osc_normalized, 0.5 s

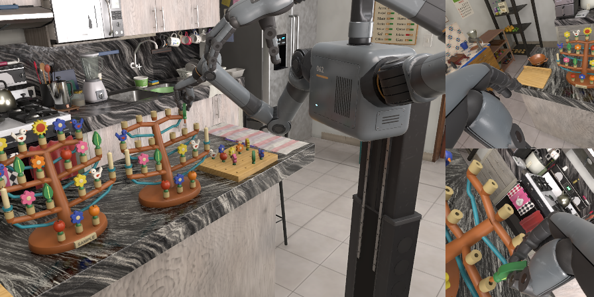R 424 -551 345, 0 -19 -98, 76 -64 12, 2, tips 16 32 124, 24 56 125, 6 44 67, -13 42 59. L 531 278 641, -2 -34 -94, -96 26 -7, 96, tips 17 13 122, 29 -106 123, 6 -107 125, -18 -107 121. Base. Camera 836 969 743, -33 -88 -35, -93 36 -3

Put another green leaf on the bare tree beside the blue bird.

[0.457, 0.118, 0.044, 0.003, 0.008, -0.562, 1.00, 0.000, 0.000, 0.000, 0.000, 0.000, 0.000, 0.000, 0.000, 0.000, 0.000, 0.000, 0.000, 0.000, 0.000, 0.000, 0.000, 0.000, 0.000, -1.00, 0.000, 0.000, 0.000, 0.000, 0.000, 0.000, 0.000, 0.000, 0.000, 0.000, 0.000, 0.000, 0.000, 0.000, 0.000]
